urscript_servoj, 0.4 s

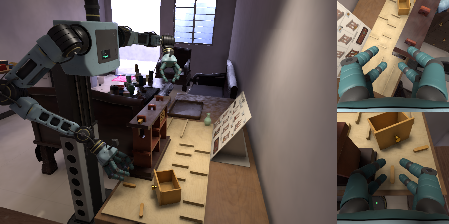R joints -50 27 0 115 -17 -17 133, 325 -313 81, 76 0 -64, 0 -100 0, 26, tips 19 -21 131, 19 21 131, -19 21 131, -19 -21 131. L joints 67 74 -69 135 -90 59 -99, 395 131 367, 22 -53 -82, -92 -40 0, 55, tips 19 36 131, 19 -35 131, -19 -20 131, -19 19 131. Torso joints 915. Base. Camera 628 -921 628, -20 90 -39, 97 23 3
servoj([-0.8759, 0.4709, -0.0036, 2.0103, -0.2982, -0.2954, 2.3247]) # right
rq_move(197) # right
set_thumb([0.019, -0.021, 0.131]) # right
set_index([0.019, 0.021, 0.131]) # right
set_middle([-0.019, 0.021, 0.131]) # right
set_ring([-0.019, -0.021, 0.131]) # right
servoj([1.1619, 1.2993, -1.1993, 2.3571, -1.5751, 1.0273, -1.7196]) # left
rq_move(130) # left
set_thumb([0.019, 0.036, 0.131]) # left
set_index([0.019, -0.035, 0.131]) # left
set_middle([-0.019, -0.020, 0.131]) # left
set_ring([-0.019, 0.019, 0.131]) # left
set_torso([0.915])
set_base([0.000, 0.000, 0.0000])

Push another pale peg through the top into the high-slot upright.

servoj([-0.8357, 0.4384, -0.0185, 1.9355, -0.3152, -0.2544, 2.3134]) # right
rq_move(196) # right
set_ring([-0.019, -0.022, 0.131]) # right
rq_move(129) # left
set_middle([-0.019, -0.019, 0.131]) # left
